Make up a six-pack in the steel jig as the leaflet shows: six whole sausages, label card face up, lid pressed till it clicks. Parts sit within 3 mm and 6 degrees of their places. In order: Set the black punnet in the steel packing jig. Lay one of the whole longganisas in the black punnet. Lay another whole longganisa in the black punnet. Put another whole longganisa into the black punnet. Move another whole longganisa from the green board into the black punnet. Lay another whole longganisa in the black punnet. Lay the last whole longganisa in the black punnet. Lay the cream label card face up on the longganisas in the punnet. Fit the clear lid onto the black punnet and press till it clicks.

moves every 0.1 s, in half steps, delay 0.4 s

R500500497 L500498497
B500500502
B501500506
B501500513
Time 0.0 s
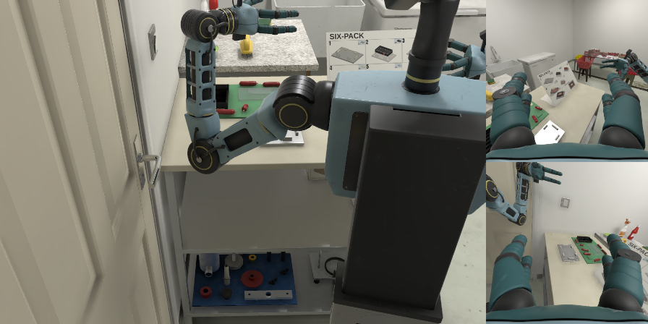C534 R626618537405507529527478594112t519434631i519566631m481566631r481434631e693657459 L522587539580507559559505419112t519566631i519434631m481434631r481566631e480657490

R501498498 L501500498 B502500520
B502499527
B503499533
B504500539
B505500545
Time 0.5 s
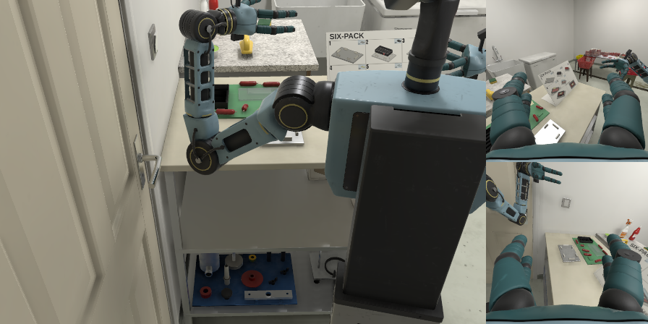C534 R624618538404507527525478594112t519434631i519566631m481566631r481434631e692657463 L519586537579507561561505421112t519566631i519434631m481434631r481566631e479657487

B505499551
B505499557
B505500562
B506500566
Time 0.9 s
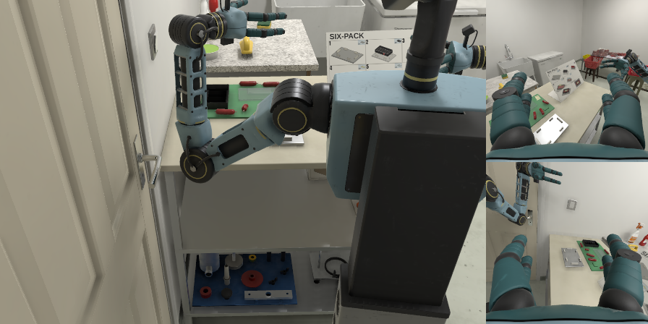C534 R616618542402507518516478596112t519434631i519566631m481566631r481434631e691657473 L512586532573507568568505426112t519566631i519434631m481434631r481566631e476657480

B507499570
B507499574
B507499578
B508499581
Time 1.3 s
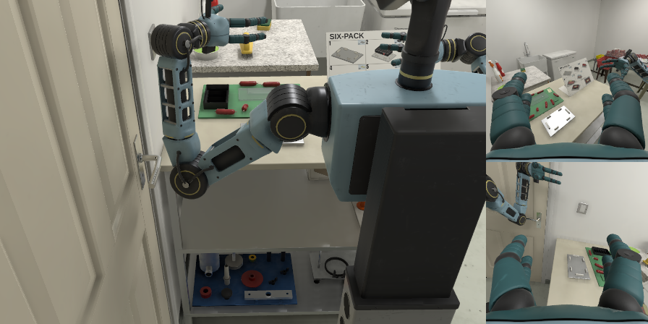C534 R596618549400507500498478598112t519434631i519566631m481566631r481434631e682657498 L496587520559507580580505440112t519566631i519434631m481434631r481566631e470657459

B508499583
B508500585
B508500586
B508499587
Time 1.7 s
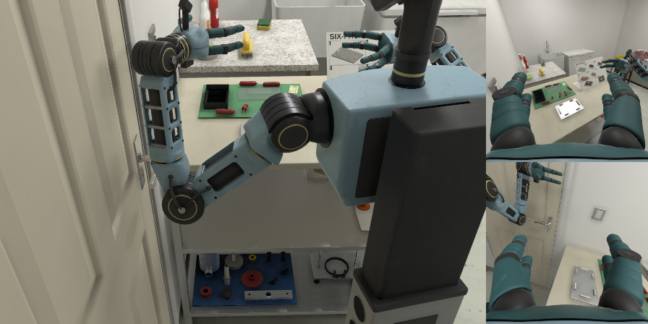C534 R572618553403507478477478595112t519434631i519566631m481566631r481434631e667657522 L481587502540507591591505460112t519566631i519434631m481434631r481566631e469657436

B508499587
B508499587
B508500586
B508500585
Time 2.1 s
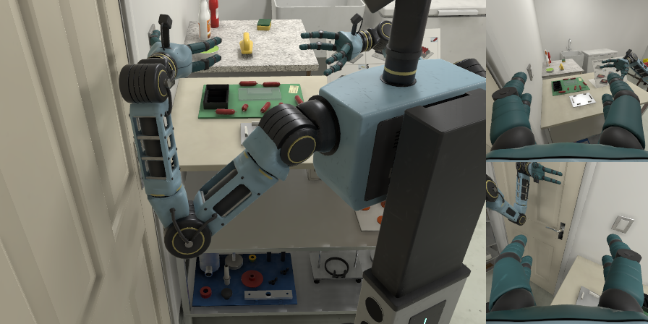C534 R548618550410507457456478587112t519434631i519566631m481566631r481434631e650657538 L470587481519507598598505480112t519566631i519434631m481434631r481566631e472657417

B508499583
B508499581
B507499579
B507499575
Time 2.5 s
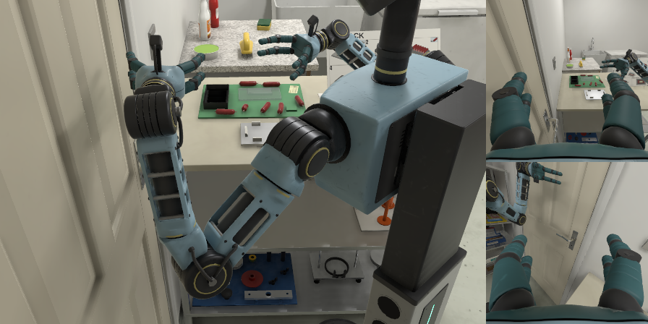C534 R519618540426507433433478571112t519434631i519566631m481566631r481434631e616657559 L463587451491507599599505509112t519566631i519434631m481434631r481566631e485657388

B507499571
B506500567
B506500563
B505500557
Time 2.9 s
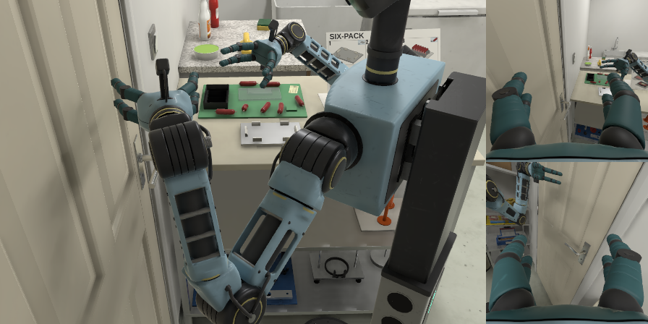C534 R500618527442507419420478556112t519434631i519566631m481566631r481434631e595657565 L464587428470507595595505530112t519566631i519434631m481434631r481566631e497657374

B505499552
B504499546
B504499540
B503500534
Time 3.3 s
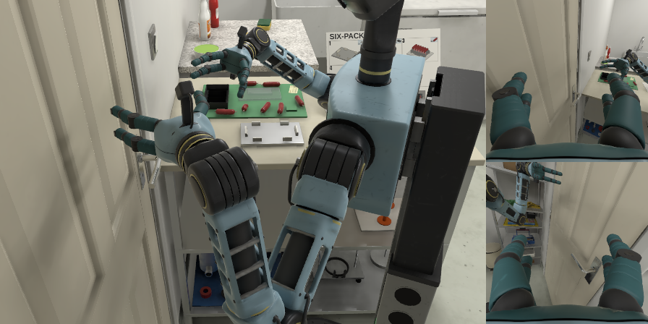C534 R484618511459507409410478539112t519434631i519566631m481566631r481434631e570657567 L469587408452507587588505548112t519566631i519434631m481434631r481566631e512657360

B503500528
B502500522
B501500515
B501500508
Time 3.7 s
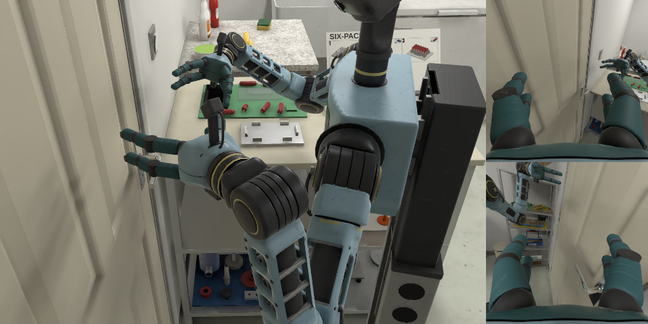C534 R476618499472507404406478526112t519434631i519566631m481566631r481434631e553657566 L475587394440507580580505560112t519566631i519434631m481434631r481566631e524657353

hold
hold
hold
hold
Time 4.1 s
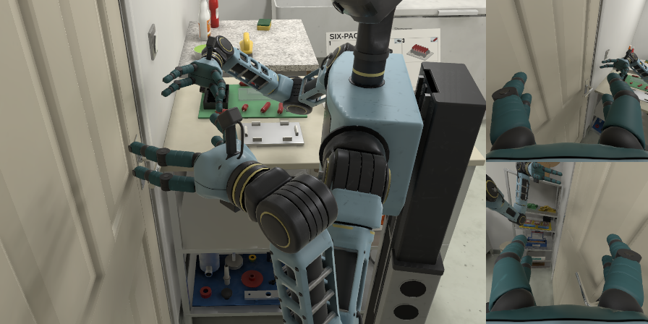C534 R472618492479507403404478519112t519434631i519566631m481566631r481434631e544657565 L479587387434507575576505565112t519566631i519434631m481434631r481566631e531657350

hold
R501502511500506500500t500502501i500498501m500498501r500502501
R498506527501512498500t500506502i500491503m500491503r500509503
R493512552503522497500t500503501i500498501m500498501r500502501
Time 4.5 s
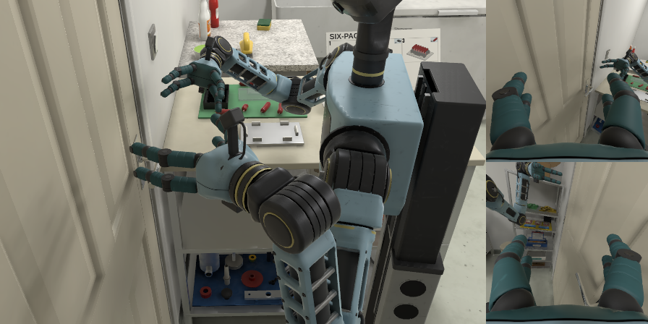C534 R472618492479507403404478519112t519434631i519566631m481566631r481434631e544657565 L479587387434507575575505565112t519566631i519434631m481434631r481566631e531657350

R489518572504532495500t500505501i500492502m500492502r500508502
R486522588505540494500t500508502i500486503m500486503r500514503
R485524595507546492500t500511502i500482503m500482503r500518503
R484524599507548492500t500497498i500504498m500504498r500496498
R482524598507548492500t500499499i500501499m500501499r500499499
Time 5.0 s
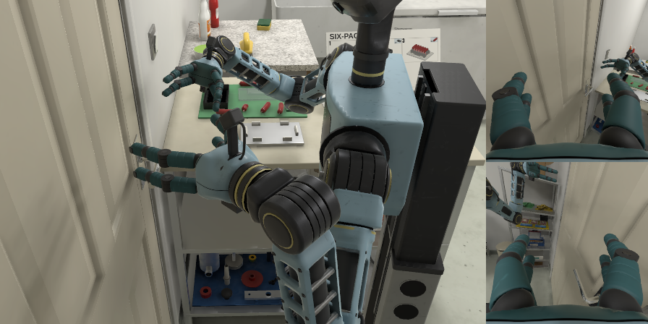C534 R471619496473508404406479525107t519438633i519561633m481561633r481439633e547657566 L479587387434507575576505565112t519566631i519434631m481434631r481566631e531657350

R482524598505546494500t500494498i500509497m500509497r500491497
R481524597505546494500t500504500i500496500m500496500r500504500
R482524598504548493500t500499499i500504498m500504498r500496498
R483526596505548491500t500497499i500506498m500506498r500494498
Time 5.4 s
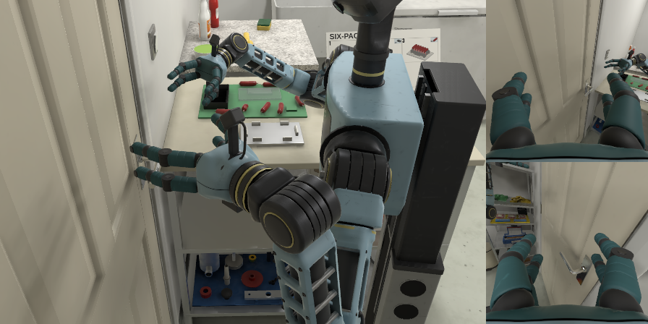C534 R468624514447513416416482551092t519444633i519552635m481552635r481448635e563655572 L479587387434507575576505565112t519566631i519434631m481434631r481566631e531657350

R486526596503548490500
R488528595502548491500t500497499
R489528593502548491500
R490528592501548493500
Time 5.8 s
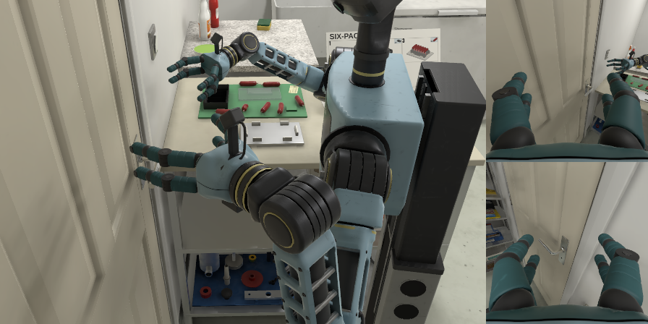C534 R464628529429517431429483569094t519444632i519554633m481554633r481447633e571654573 L479587387434507575576505565112t519566631i519434631m481434631r481566631e531657350

R491528590499548492500
R494528590499550492500
R494528590499550492500
R494530590501550490500
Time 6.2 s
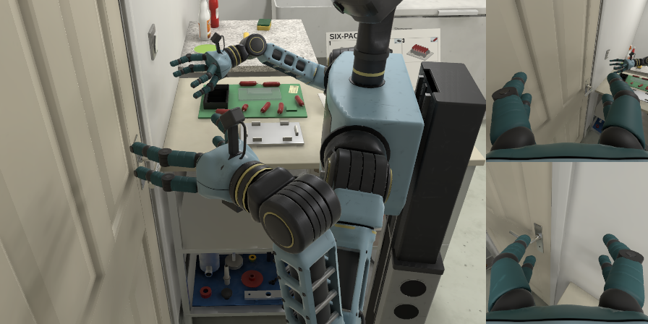C534 R461633548413523457453486587105t519439631i519560632m481560632r481440632e580652573 L479587387434507575576505565112t519566631i519434631m481434631r481566631e531657350

R493530591498550490500e500506494
R493530591498550490500
R496530588497548492500
R500532587497548492500
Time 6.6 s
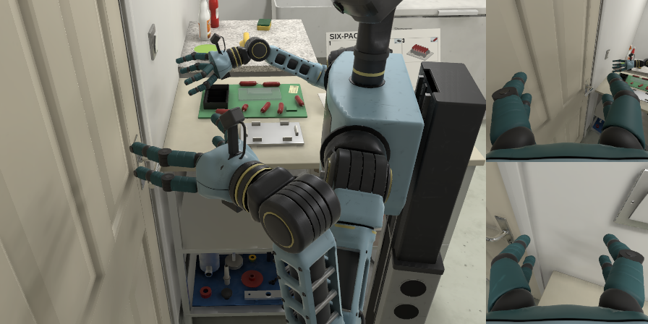C534 R460638562406527479475488596106t519439631i519561631m481561631r481439631e582653572 L479587387434507575575505565112t519566631i519434631m481434631r481566631e531657350

R504534585497550492500
R506534582495550493500
R508534580495550493500
R509536579494548495500e469528481
